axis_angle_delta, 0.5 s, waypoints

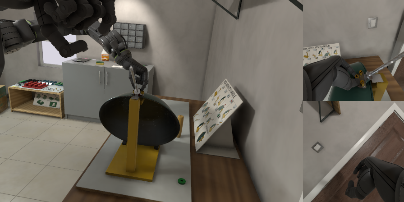R 602 -279 509, 64 0 -77, 77 0 64, 11, tips 14 23 91, 14 56 92, 5 36 62, -8 34 55, -17 33 50. L 563 216 314, 16 -50 -85, -95 -32 1, 0, tips 13 -30 104, 13 -50 105, 6 -37 61, -9 -34 54, -18 -33 49. Base. Camera 701 -532 538, -11 94 -33, 99 15 8

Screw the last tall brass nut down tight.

right position: 0.0 0.1 0.0; gripper: 1.1; thumb: 0.0 0.0 0.0; index: 0.1 -0.1 0.0; middle: 0.0 0.0 0.0; ring: 0.0 0.0 0.0; little: 0.0 0.0 -0.1
left position: 0.4 0.0 0.1; rotation: -0.01 -0.01 -1.00 41.8; gripper: 0.0; thumb: 0.0 -0.5 -0.2; index: 0.1 0.5 -0.1; middle: 0.0 0.0 -0.4; ring: 0.0 0.0 -0.3; little: 0.0 0.0 -0.3
base: 0.0 0.0 0.0
